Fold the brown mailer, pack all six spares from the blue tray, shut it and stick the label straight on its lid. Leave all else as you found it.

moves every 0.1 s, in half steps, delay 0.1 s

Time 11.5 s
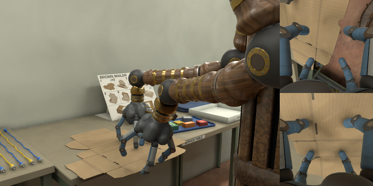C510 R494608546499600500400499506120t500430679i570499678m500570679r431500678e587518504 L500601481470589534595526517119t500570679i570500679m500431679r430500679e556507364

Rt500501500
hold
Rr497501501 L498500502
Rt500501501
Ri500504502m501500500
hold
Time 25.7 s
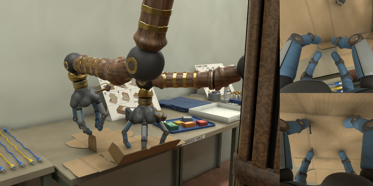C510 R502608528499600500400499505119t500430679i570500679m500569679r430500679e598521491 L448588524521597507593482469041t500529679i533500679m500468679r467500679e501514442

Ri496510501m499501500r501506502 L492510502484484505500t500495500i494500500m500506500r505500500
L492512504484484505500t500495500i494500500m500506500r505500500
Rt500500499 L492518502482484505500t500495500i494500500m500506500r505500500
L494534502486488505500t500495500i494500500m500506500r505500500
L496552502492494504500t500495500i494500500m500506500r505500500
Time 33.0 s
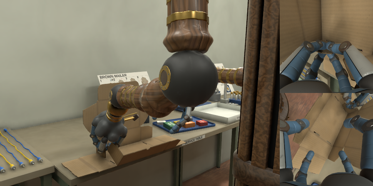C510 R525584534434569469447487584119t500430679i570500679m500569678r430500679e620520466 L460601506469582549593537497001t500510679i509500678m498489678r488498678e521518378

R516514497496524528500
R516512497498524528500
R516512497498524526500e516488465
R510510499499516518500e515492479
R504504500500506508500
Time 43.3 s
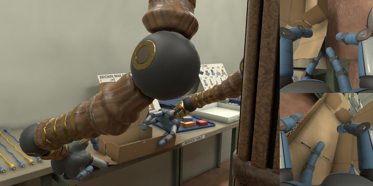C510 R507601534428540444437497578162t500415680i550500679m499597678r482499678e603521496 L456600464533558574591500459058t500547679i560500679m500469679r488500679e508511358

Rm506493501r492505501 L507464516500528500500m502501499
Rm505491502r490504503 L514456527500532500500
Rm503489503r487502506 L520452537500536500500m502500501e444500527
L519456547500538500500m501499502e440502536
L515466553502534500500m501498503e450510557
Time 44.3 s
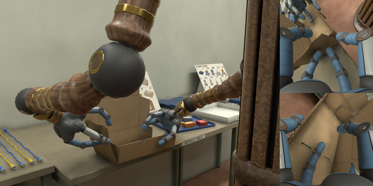C510 R507601534427540444438497579157t500418680i550500679m503594679r482501678e603521495 L461584486566557548559500419058t500547679i560500679m500470680r488500679e487514381

L512498567500486502500m501497499
L509498543500486500500m500498500
L505498516m500500501
L502500502m500502502
Lm500504501
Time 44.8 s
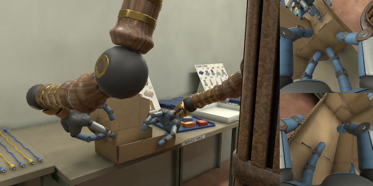C510 R507601534427540444438497579157t500418680i550500679m503595679r482501678e603521495 L462583497563557553565499424060t500547679i560500679m500468678r488500679e489516388

R502508496496498506500 L504502502m501505501
R500508498492498504500 L511508509
R500508500490498501500 L517514515498498500500m503503500
L515516515490492503500m503500499
R502508498492500504500m494502499r495499501 L509516513481486509500m502496499
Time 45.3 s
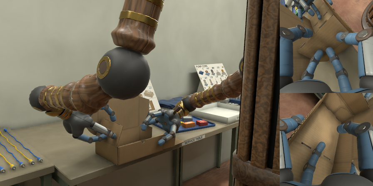C510 R507601534428541443438500578156t500418680i550500679m505593680r482501678e602521496 L464585499561558553566499425053t500547679i560500679m501474679r488500679e490517389

Rm490504498r492498501 L504512508479484511500m499494500
Rm490504497r493497500 L500510506479480511500t500499501m497493500
Rm490503498 L496510506477476509500t500498501m495493501
Rm493500499r490498503 L496510508476474505500t500497501m497497501
Rm498498501r487499505 L494510508478472499500t500496500m500502501
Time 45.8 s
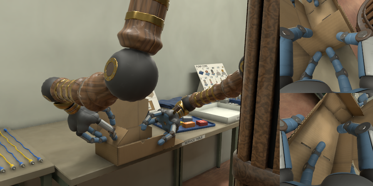C510 R506601534429541443437500578160t500418680i550500679m495598677r484499675e602521497 L463588500548573549578489439062t500548679i560500679m498466679r488500679e494517387

L494512506480472493500t500497499m502504500
L494510504485476491500
L496510502489480491500t500500499e505504510
R504508496492500506500 L500510502491484491500t500501499e504504508
L500510502491484489500t500503500m500501500
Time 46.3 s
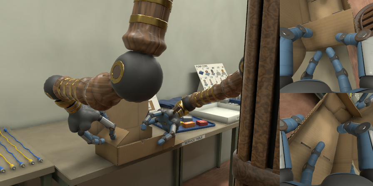C510 R506601535429541443437499578159t500418680i550500679m496597678r482499677e602521497 L461590501545577546587474459057t500545678i560500679m500469679r488500679e496518390

L498510502491480487500t500504500
L500512500489474483500t500505502
L504512500489472487500
L504510502488472495500t500502503
L504506506490476507500t500500503
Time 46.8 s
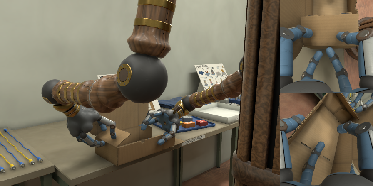C510 R506601535429541443437499578159t500418680i550500679m495596678r481499677e602521496 L460593500545576548589459480060t500549679i560500679m500470679r488500679e499520394

L506502508491482521500t500496502
L508502508494488532500t500493500r499501500
L507504510496494536500t500492497
L505506510494496538500t500494495r500503499
L503508510494498538500t500499496
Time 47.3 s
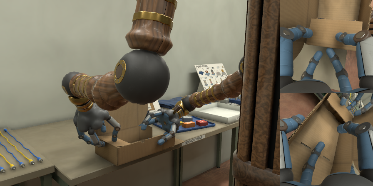C510 R506601535429541443437499578159t500418680i550500679m495597678r481499677e602521497 L460594502521586546598480494055t500545680i560500679m500470679r486499679e499518383

Rm506497502r496502502 L505508510494500540500t500502496r503504499e493494482
R504510496m510495502r493504503 L507506512492500540500t500503498r504504499e495496488
Rm510492503r490505504 L507504510494502532500t500504501r506503498
Rm508490503r489505504 L505506510495506524500
Rm502489503r490505503 L505508510495506522500
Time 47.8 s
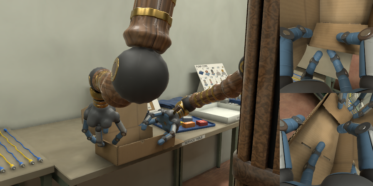C510 R507601535429540443438500578158t500419680i550500679m505597679r481500678e602521497 L460595505493591540599511493058t500548676i560500679m500470679r486501680e498517379

Rm497488502r492504501 L505508510495506520500
L506504508497504512500
Lt500496503r504500498
Lt500493504r506500497
Lt500493504r508501496
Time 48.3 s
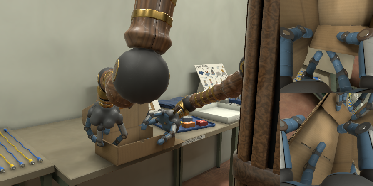C510 R507601535428540443438501579156t500419680i550500679m504594680r483501677e602521497 L460595506485592537597521489058t500548679i560500679m500470679r485499680e498517380

L502504502t500493502r510503495
Lt500495499r511506494
Lt500501496r511508493
hold
L502502504500502502500
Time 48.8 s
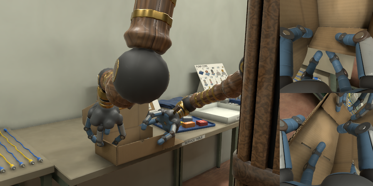C510 R507601535428540443438501579156t500419680i550500679m504594680r483501677e602521497 L460596506484592537597521489056t500546680i560500679m500470679r487499679e498517380

L502508506497506512500
L500518508494508526500
L499522510494512528500
Rm493501499r492498503 L501520510495516524500
Rm490501498r488497505 L502516506491524517500
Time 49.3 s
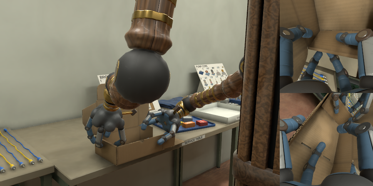C510 R507601535428540443438500579156t500419680i550500679m504595680r482501677e602521497 L459598507473590535592535481056t500546678i560500679m500470679r489500677e499517382

Rm490502497r487496505 L500516504485530511500t500502502r500500502e485500513
Rm492499498 L498516500482532507500t500503502r505502500
Rm497497500r490498502 L496516496480532505500t500505503m502500500r506504499
Rm503494503r492500501 L494516492480534505500t500507503m509502499r509506497
L495514490478536505500t500508502m510503499r513508494
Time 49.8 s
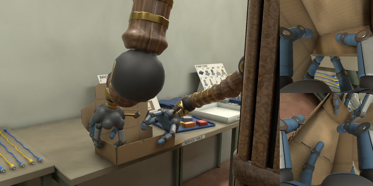C510 R506601535429540443437500578159t500419680i550500679m495597677r480497679e602521497 L460598509476592531582536456056t500545679i560500679m491469679r480498683e497518386

L497516488480534507500t500510502m510503500
L499516490486530507500
L501514490490522503500
Lt500499499m510500501e490498503
Lt500496498r510505495
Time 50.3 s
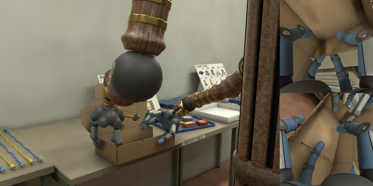C510 R506601535429540443437500578159t500419680i550500679m498598678r482498677e602521497 L460599509479594526571533438059t500549680i560500679m489471678r484502681e496518389

Lt500495497m510499501
Lt500494497
L498516492m510501501
L498526492
L496524492498498498500
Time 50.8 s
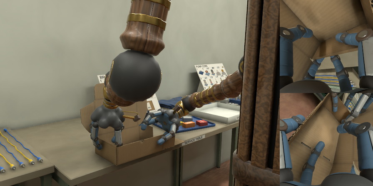C510 R506601535429540443437500578159t500419680i550500679m498598678r482498677e602521497 L460600508478594526571533438057t500545677i560500679m489468679r484501681e495518389

L494518494502486494500
L492514494504478492500
L494508496506474492500t500507505m510504498r509506495
L496502496506470492500t500508506m510504498r509506496
Rm504496501r493504503 L498496494506468492500t500509505m510503497r508505496e506500498
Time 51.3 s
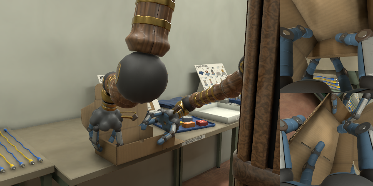C510 R506601535429540443438500578158t500419680i550500679m498597678r482498677e602521497 L459602507479595525585530456056t500547679i560500679m501471679r489503679e499519390

Rm506495501r489506504 L500486494502474492500t500504502m506501498
Rm507494501r488508504 L504476492499484490500t500498499m499498500
Rm505492501r489507503 L511468485t500496497m490495503
Rm502491502r490506503 L519466479502500500500t500496497
Rm498491502r491504502 L517478481502502502500m495499501
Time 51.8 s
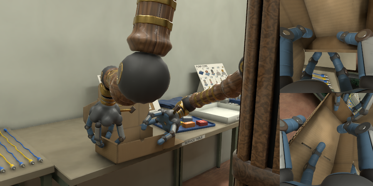C510 R507601535429540443438501578156t500420680i550500679m504595679r481502678e602521497 L460596504481595523592525472059t500549680i560500679m501470679r492505678e500519389

Lm500501500
hold
Lm501501500
Lm501500500r494500502
Lr492500503
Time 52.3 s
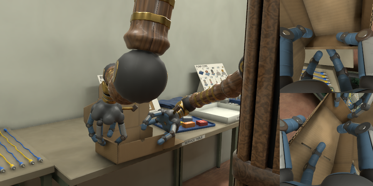C510 R507601535429540443438501578154t500420680i550500679m503594679r482502678e602521497 L461594503480595524592526471058t500548679i560500679m499470679r492506677e498518385

Lr492500502
Lr494500501
Lr500497500
Lr503496500
Lr504496499
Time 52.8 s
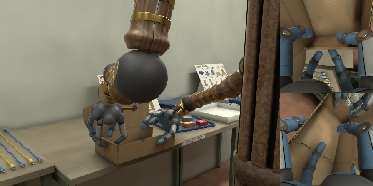C510 R507601535429541443438501578154t500420680i550500679m503594679r482502678e602521497 L461594503480595524592526471058t500548679i560500679m500470679r484504680e498518385

hold
hold
Lr501499500
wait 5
L502498498
hold
hold
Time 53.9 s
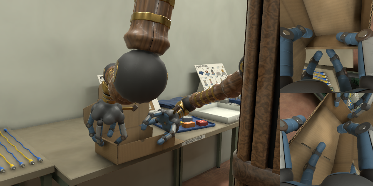C510 R507601535429541443438501578154t500420680i550500679m503594679r482502678e602521497 L461594503480595524592526471058t500548679i560500679m500470679r488500679e498518385

L502474502488508493500
L502452504477516489500
L506462504479518491500e519512557
L508484500484518497500
L508494496488516499500
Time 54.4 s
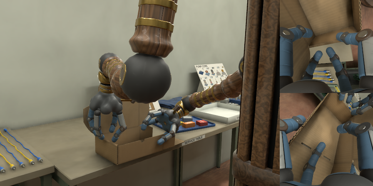C510 R507601535429541443438501578154t500420680i550500679m503593679r482502678e602521497 L462588503488598513589516458058t500548679i560500679m500470679r488500679e501520393

L510496497488518499500
L510498495486524499500
L510500497484528501500
L508502498486530501500
L508506496488530499500
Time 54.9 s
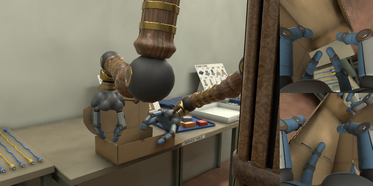C510 R507601535429541443438501578154t500420680i550500679m503594679r482502678e602521497 L464587501490599503578510438058t500548679i560500679m500470679r488500679e503521400

L506510496488526499500
L504516496490522499500
L502520498494512500500t500499500
Rm495502499r493497502 L500524498
Rm493503499r490496503 L498524498t500501502
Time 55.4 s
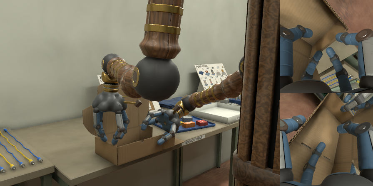C510 R507601535429541443438501578154t500420680i550500679m502594679r481502678e602521497 L466590501492600496564502424056t500545678i560500679m500470679r488500679e507521405

Rm492503498r490494503 Lt500503503
Rm494501499 Lt500505504
Rm498499499 Lt500506504m500501501
Rm503497501r490499503 L496520498504500504500t500508504m500502501
L496514498t500505502m500501500
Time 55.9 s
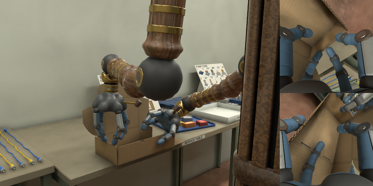C510 R507601535429540442437500577157t500420680i550500679m495596678r481498678e602521498 L466590501493600495564501423055t500545679i560500679m500470679r488500679e509521408

L496500496506500502500t500501500m500500499e474498472
L496488498510496503500t500500499i501500500m500498499r499500500
L498482504518486503500t500501499i502500500m500497500r498500500
L502486504516486501500t500506500i506500500m500488501r488500500
L500494500500502494500t500512500i511500500m500476500r478500500
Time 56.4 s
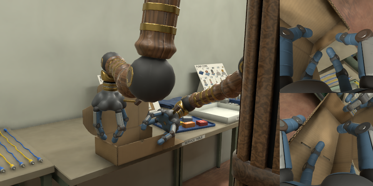C510 R506601535429540442437500578156t500419680i550500679m499595679r482498678e602521497 L465588502492600502569507428058t500546678i561500679m500468679r487500679e504521402

L500498498489520489500t500516500i516500500m500471499r469500500
Rm502500501r496502501 L504502496491530491500t500515500i515500499m500470498r468500500
Rm503498501r493504502 L504504496496534498500t500508500i508500499m501477498r471500500
Rm504496502r490507503 L502502494498536500500t500501500i502500500m501484499r481500500
Rm503493502r490507503 L502500496498538498500t500497500i498500500m501492499
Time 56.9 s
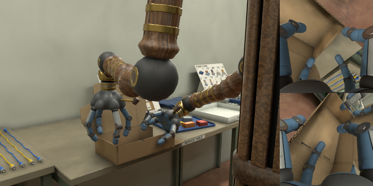C510 R507601535429540442437501578158t500420680i550500679m501597679r483499677e602521497 L466588501497600498551500414114t500565679i578500678m500432677r446500679e506521405

Rm501491502r490507503 L500500498498536498500t500496500i496500500m501497500r496500500
Rm499489502r490505503 L502504502498536500500i495500500m500500501e496498504
L500512502498536500500i495500500m500503501
L498522502498536500500i495500500m500505501
L498532504500536498500i495500500m500506501
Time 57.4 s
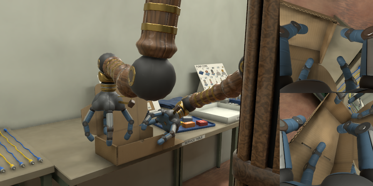C510 R507601535428540443438501578156t500420680i550500679m502596679r482502677e602521497 L466590501497600497518498402112t500561679i573500679m500430678r439500679e505521405

L502540508500534498500i495500500m500506501
L505550512500528500500i495500500m500506501
L513554515500518500500i496500500
L519550517500508502500i496500500
L519542515500502502500i495500500
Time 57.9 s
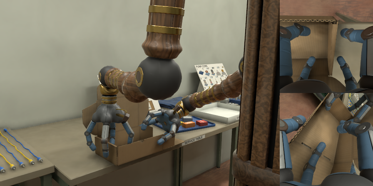C510 R507601535428540443438501578155t500420680i550500679m502594680r482502678e602521497 L467603504498600498492497400104t500561679i566500679m500438679r439500679e509521410

L511532509
L506524504i497500500
L502524498
R508506506498498504500 L500530496i499498501
R526498532502496504500 Lm501497502
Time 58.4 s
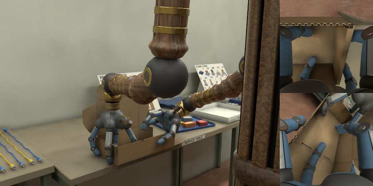C510 R507601535429540443438501578155t500420680i550500679m501594680r482503678e602521497 L470608506499600499491499400101t500561679i561502677m499441677r439500679e513521414

R545494555506494502500 Lm502496502
R554496561506496496500m498503498r497492501 Li500496503
R547498551506500494500m497508497r500490500 L500526494i500495503m502495503
R524498528r503490499 Lm503494503r500499500
Rm500502500r502499499 Lt500500501i500494504m503493504
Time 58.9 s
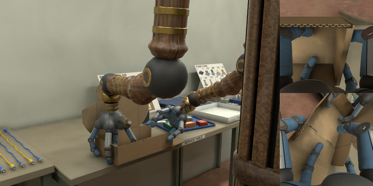C510 R518601547431545443436498577157t500419680i550500679m499596678r475497680e601520502 L470609507501600500491500400100t500562679i561503677m498442677r439501679e513521414

R500498502m501498501r502503499 Li500493504
Rr501505500 Lm504492504
Li500493503
Lt500500499i501492503m505491503
R500500502
R500500502 Lm505490503
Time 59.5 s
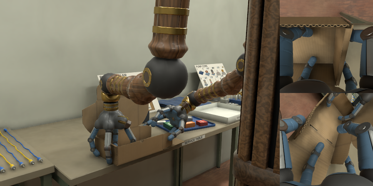C510 R518600547431545443436498577157t500419680i550500679m499595679r477500679e601520502 L470608506501600501491501400101t500562679i561502679m498441678r439500679e513521414

R500498502 Li501492502
Li501491502m506490503
Lm506489503
Rt500504499i492500500m501493500r498500500
Ri494500502m501485502 Li501491502m506489503
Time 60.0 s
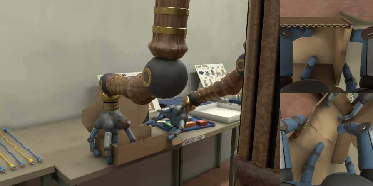C510 R518600547431545443436498577157t500419680i550500679m499595679r478500679e601520502 L470608506501600500491501400101t500562679i561501679m499441679r439500679e513521414

Rt500503499i494500502m500486502 Li501490502m507488503
Rt500523499i494500501m500490502
Rt500513503i494500501m500491502
Ri493500500m500491502 Lm507487503
Ri492500500m499491502 Li501490502
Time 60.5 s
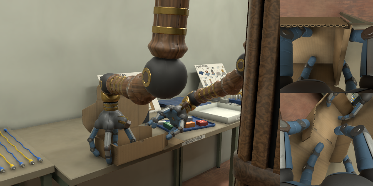C510 R518600547431545443436498577127t500434680i541500681m500580681r476500679e601520502 L469608506501600501491501400102t500562679i562501679m499440679r439500679e513521413

Ri491500499m499490502
Ri490500498 Lm507486503
Rt500502500i491500498
Li501489501m508486502
hold
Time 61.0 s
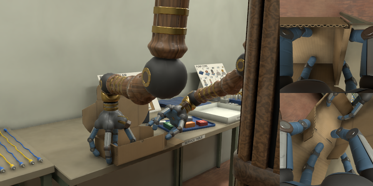C510 R518600548431545443436498577120t500433682i528500680m500572684r476500679e601520502 L469608506501600501491501400102t500562679i562501679m499440679r439500679e512521413

Lm508485502
Li500489502
hold
hold
Li499489502
Lm508485503
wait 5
Li498490502
Lm508484503
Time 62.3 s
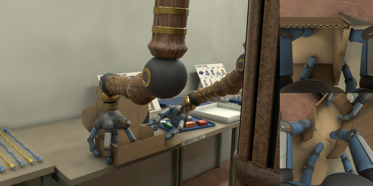C510 R518600547431545443436498577119t500433682i525500679m500572684r476500679e601520502 L469608506501600500491500400103t500562679i562500679m500439678r439500679e512521413

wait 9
Li498490501
Lm509483503
Li497490501
hold
hold
hold
hold
hold
hold
Lm509482503
hold
hold
Li496489501
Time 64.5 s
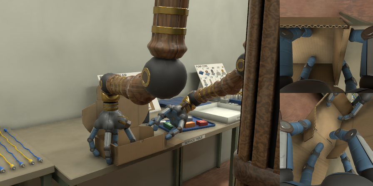C510 R518600547431545443436498577118t500434682i525500679m500572684r476500679e601520502 L469608506501600500491501400103t500562679i562500679m500439679r439500679e512521413

hold
hold
hold
hold
hold
Li496490501m509481503
hold
hold
Li495490501
hold
hold
hold
hold
Lm509480502
hold
hold
hold
hold
hold
Li494490501
Lm510480502
hold
hold
hold
Lm510479502
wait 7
Li493490500
hold
hold
hold
Li494491501
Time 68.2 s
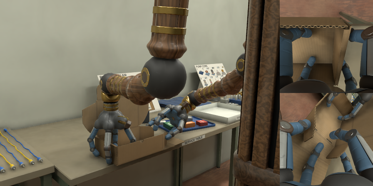C510 R518600547431545443436498577118t500434682i525500679m500571684r476500679e601520502 L469608506500600501492501400103t500562679i561499679m500439679r439500679e512521412

Lm510478501
Li494492501
Lm509479501
hold
Li496493501m507483502
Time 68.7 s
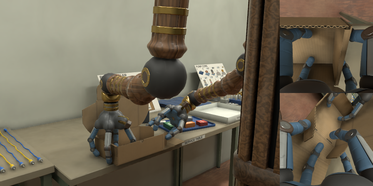C510 R518600547431545443436498577118t500434682i525500679m500571684r476500679e601520502 L470608506501600501492501400107t500562679i560499678m502435678r439500679e512521413

Lm506484502
Li497493501m505485502
Lm504487502
Li498493502m504488503
Lm503489503
Li499494502m503490503
Li500494502m502490503
Lm501491503
Li501493502m501492503
Li501493502m500492503
Li502493502m500493503
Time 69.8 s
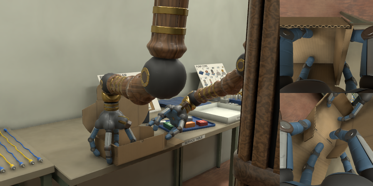C510 R518600547431545443436498577118t500434682i525500679m500571684r476500679e601520502 L470608507501600501491501400107t500562679i559500679m503435679r439500679e512521412

Lm499494503
Li503493502
Lt500499500m499495502
Li504493502m498495502
Lm498496502
Li505493502
Lm497497502
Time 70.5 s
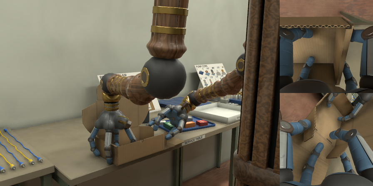C510 R518600547431545443436498577118t500434682i525500679m500571684r476500679e601520502 L470608507500600501490501400107t500562679i559500678m502435679r439501679e512521412

Li506493502m497498502
Lt500499501m496498503
Li507493503m496499503
Lm495499502r501498500
Lt500498500i508492502m495500502
Lm495500502
Li509492503m494501502r501497501
Lt500498499i510492502r501497500
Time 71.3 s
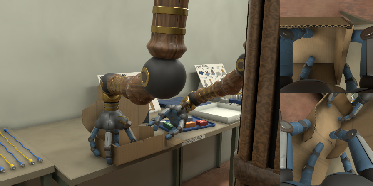C510 R518600548431545443436498577118t500434682i525500679m500571684r476500679e601520502 L470608507500600502490502401106t500561680i559500678m502436679r438501679e512521412

hold
Li511492502m493502501
Lr501496500
Li512492503m493503502
Lm492504502
Li513492503
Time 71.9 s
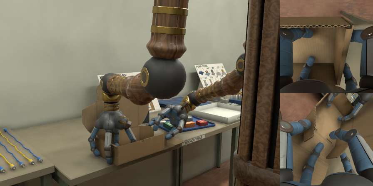C510 R518600548431545443436498577118t500434682i525500679m500571684r476500679e601520502 L470608507500600502490502401106t500561679i559500678m502436679r438501679e512521412

Lm492505501r502496500
Li514491503m491505501
Lm491506501
Li515491503
Lr502495499
Li516491503m490507500
hold
Li517491503m490508500
Lm490508500
hold
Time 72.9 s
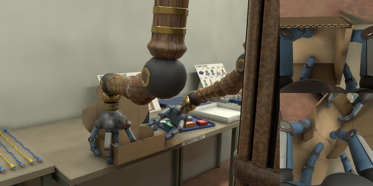C510 R518600548431545443436498577118t500434682i525500679m500571684r476500679e601520502 L470608507501600501490501401105t500561679i559500678m500437679r438501679e512521413

Li518491503m491508501r502495500
hold
Li519491503m492508501
hold
Li519491503
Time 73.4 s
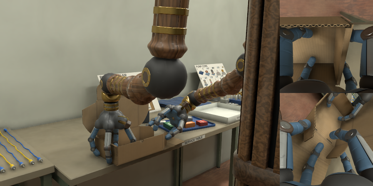C510 R518600548431545443436498577118t500434682i525500679m500571684r476500679e601520502 L470608507501600501490501401103t500561679i560500679m499439679r439500679e512521413

Li520491503
Lm493508501
Lm494507500
Lt500500499i521491502
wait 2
Lt500500501m495506501
Li518493503m496506501
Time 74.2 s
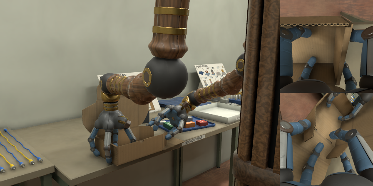C510 R518600548431545443436498577118t500434682i525500679m500571684r476500679e601520502 L469608507501600501490501400101t500561678i563498679m498440678r439499679e513521414

Rt500515497m500502498 Lm496505501
Rt500515501m500485499 Li517495503m497505501
Rt500511502m500483499 Li516495503
Rt500501503 Lm497504501
Rm501492500 Li515496503m498504501r501497500
